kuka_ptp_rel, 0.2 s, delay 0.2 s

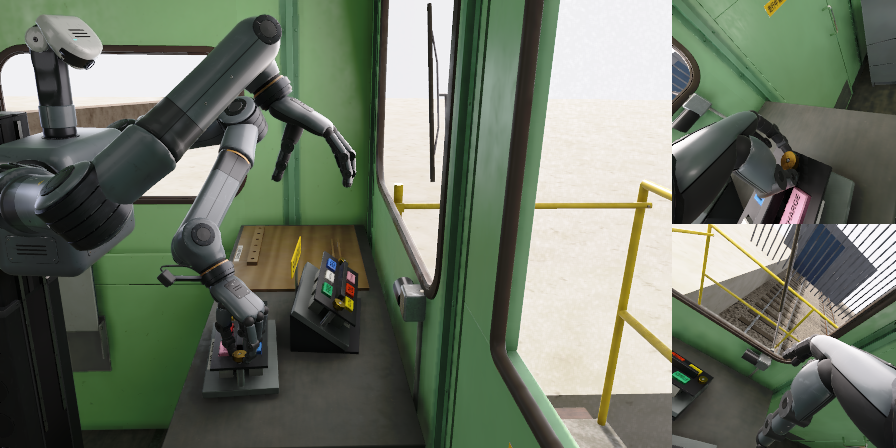R joints 80 65 -35 95 -108 99 -139, 561 -152 413, 0 0 -100, 100 0 0, 96, tips 17 -13 122, 29 106 123, 6 107 125, -18 107 121. L joints 105 21 -108 114 46 -57 110, 433 -176 84, 0 1 -100, -90 44 0, 11, tips 18 -27 123, 25 -66 124, 6 -44 65, -13 -41 57. Torso joints 671. Base. Camera 655 -1095 639, -5 95 -31, 100 6 1

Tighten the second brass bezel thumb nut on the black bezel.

R: PTP_REL {A1 0.12, A2 -0.25, A3 -0.18, A4 0.00, A5 -0.17, A6 0.04, A7 0.17}
L: PTP_REL {A1 -1.20, A2 -7.10, A3 4.17, A4 -7.99, A5 11.02, A6 -13.43, A7 14.05}
L: GRIP(13.6)
SET_torso({t1 0.9})
